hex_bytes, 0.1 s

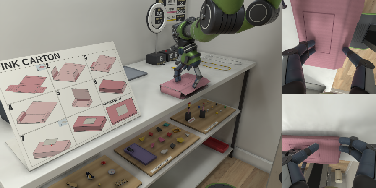R 224 374 1148, 1 99 -10, 61 8 79, 45, tips 0 -32 130, 12 30 131, -12 30 131. L 212 379 1007, -9 99 9, 73 13 -67, 71, tips 0 45 145, 12 -43 147, -12 -44 147. Base. Camera 429, 0 40 92, 100 0 0

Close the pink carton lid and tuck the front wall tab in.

85571386A8057F67EDA5A8008008008008008008008008008008018078087F68046EC800800800800800800800800800800800800
